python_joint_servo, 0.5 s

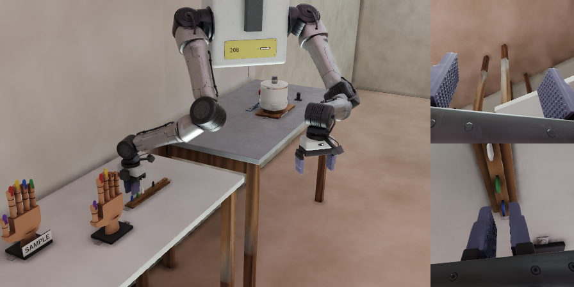R joints 50 -5 128 101 -38 -68 103, 180 -486 845, 0 0 -100, 70 71 0, 18. L joints 48 9 -51 74 41 -101 45, 576 53 1051, 0 0 -100, 0 -100 0, 94. Torso joints 562. Camera 1875 -636 1719, -89 25 -38, 27 96 0
right.servo_j([0.875, -0.086, 2.230, 1.767, -0.668, -1.181, 1.800])
right.gripper.move(0.018)
left.servo_j([0.839, 0.150, -0.882, 1.285, 0.707, -1.766, 0.781])
left.gripper.move(0.094)
torso.move(0.562)

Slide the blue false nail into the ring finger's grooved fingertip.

right.servo_j([0.850, -0.077, 2.242, 1.706, -0.657, -1.145, 1.815])
right.gripper.move(0.000)
